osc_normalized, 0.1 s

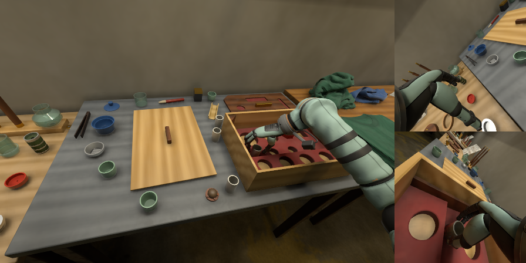R 550 -342 56, 0 0 -100, 53 85 0, 38, tips 13 13 105, 18 65 105, 3 65 105. L 520 358 190, 0 -1 -100, -100 0 0, 81, tips 13 10 103, 18 -89 104, 3 -90 105. Base. Head -14 26. Camera 241 -23 468, 70 -22 -68, -24 -97 7

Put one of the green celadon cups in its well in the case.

[0.001, 0.001, 0.062, 0.000, 0.000, 0.000, -0.01, 0.000, 0.000, 0.000, 0.000, 0.000, 0.000, 0.000, 0.000, 0.000, 0.000, 0.000, 0.000, 0.000, 0.000, 0.000, -1.00, 0.000, 0.000, 0.000, 0.000, 0.000, 0.000, 0.000, 0.000, 0.000, 0.000, 0.000, 0.000, 0.000, 0.000]
